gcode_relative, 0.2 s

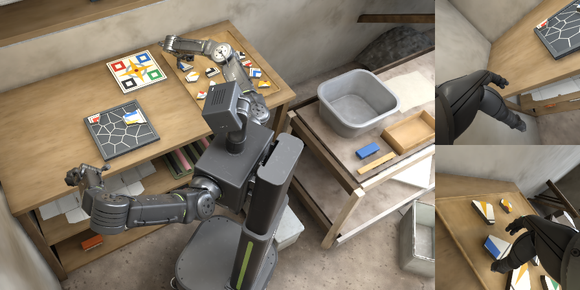R 575 -540 45, 1 0 -100, -21 -98 -1, 68, tips 13 -1 104, 20 80 105, 5 80 105, -8 34 55, -18 33 50. L 519 269 110, 0 -1 -100, -98 18 0, 79, tips 13 7 104, 20 -85 106, 5 -85 105, -8 -34 55, -18 -33 50. Base. Camera -242 790 1492, 25 -54 -80, -87 -48 6

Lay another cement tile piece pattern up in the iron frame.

T1 G91 G1 X-0.5 Y0.7 Z-4.9 A-0.2 B0.2 C0.0 S57.4
T1 M100 (thumb) 0.0 4.5 0.0
T1 M100 (index) 0.0 -4.1 0.0
T1 M100 (middle) 0.0 -3.7 0.0
T2 G91 G1 X0.0 Y0.0 Z0.0 A0.0 B0.0 C0.0 S78.9
